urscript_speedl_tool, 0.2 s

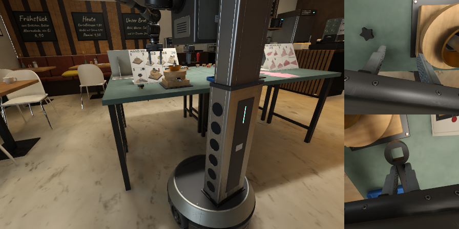R 127 110 1304, 0 100 0, -29 0 96, 15. L -120 92 1160, 0 100 0, 100 0 4, 62. Base. Camera 1049, -1 40 92, 100 4 0

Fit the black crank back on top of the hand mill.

speedl(in_tool([0.156, -0.098, -0.127, 0.00, 0.00, 0.00]), a=5) # right
rq_move(255) # right
speedl(in_tool([-0.047, -0.177, 0.126, 0.01, 0.00, 0.02]), a=5) # left
rq_move(112) # left
set_base([0.000, 0.000, 0.00])
